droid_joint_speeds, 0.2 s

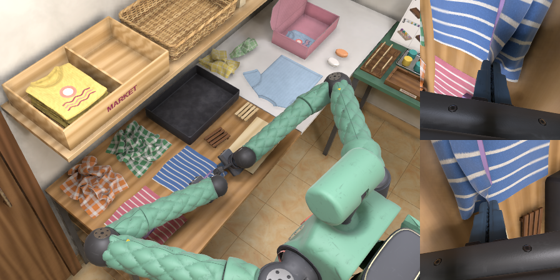R joints 79 52 -105 132 34 -74 -1, 636 -163 863, 55 4 -84, 83 5 55, 2. L joints 85 30 -111 127 39 -84 20, 628 16 863, 55 4 -84, -84 -5 -55, 2. Torso joints 697. Base. Camera -25 700 2474, 39 -46 -80, -73 -68 4

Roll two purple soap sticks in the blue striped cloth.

[0.14, -0.06, 0.06, -0.18, 0.78, 0.03, -0.31, 1.00, 0.07, 0.05, 0.12, -0.16, 0.68, 0.25, -0.31, 1.00, 0.007, 0.000, 0.000, 0.00]
